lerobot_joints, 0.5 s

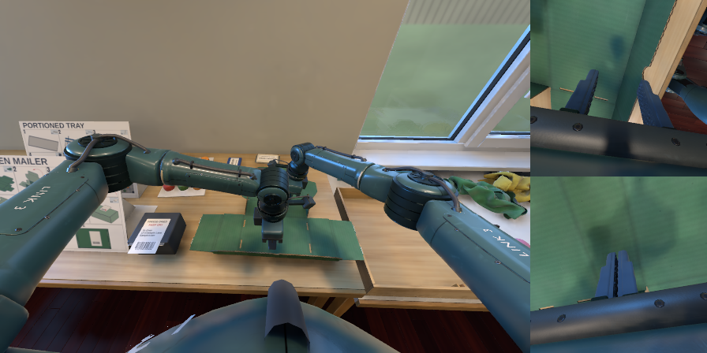R joints 74 6 -92 44 89 -71 -52, 587 -38 49, 0 16 -99, 100 -1 0, 2. L joints 84 18 -101 105 76 -78 1, 395 8 108, 9 -2 -100, -100 -3 -8, 51. Torso joints 437. Base. Camera 114 6 572, 75 6 -66, 8 -100 0
{"right_j1.pos": 74.3, "right_j2.pos": 5.7, "right_j3.pos": -91.8, "right_j4.pos": 43.7, "right_j5.pos": 89.0, "right_j6.pos": -70.8, "right_j7.pos": -52.0, "right_grip.pos": 2, "left_j1.pos": 83.8, "left_j2.pos": 17.7, "left_j3.pos": -101.1, "left_j4.pos": 104.7, "left_j5.pos": 75.9, "left_j6.pos": -78.1, "left_j7.pos": 1.2, "left_grip.pos": 46, "t1.pos": 436.5, "forward.pos": 0.0, "left.pos": 0.0, "turn_left.pos": 0.0}

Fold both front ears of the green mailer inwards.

{"right_j1.pos": 81.2, "right_j2.pos": 24.3, "right_j3.pos": -94.2, "right_j4.pos": 81.5, "right_j5.pos": 85.0, "right_j6.pos": -76.5, "right_j7.pos": 19.5, "right_grip.pos": 45, "left_j1.pos": 82.0, "left_j2.pos": 29.8, "left_j3.pos": -97.0, "left_j4.pos": 109.6, "left_j5.pos": 77.8, "left_j6.pos": -82.0, "left_j7.pos": 36.6, "left_grip.pos": 46, "t1.pos": 438.5, "forward.pos": 0.0, "left.pos": 0.0, "turn_left.pos": 0.0}
